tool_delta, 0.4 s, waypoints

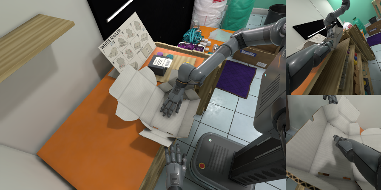R 91 783 463, 3 100 4, -68 5 -73, 29, tips 57 103 74, 34 144 95, 6 153 101, -22 144 97. L 42 780 127, 0 90 43, -1 43 -90, 26, tips 58 -103 74, 33 -142 96, 6 -149 105, -22 -145 97. Camera 1641, -12 81 57, 99 14 0

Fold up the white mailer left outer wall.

R500498506505501500485t501500500i500500500m500490510r500500500 L509438484487511526502i500500500m500495494r500500500
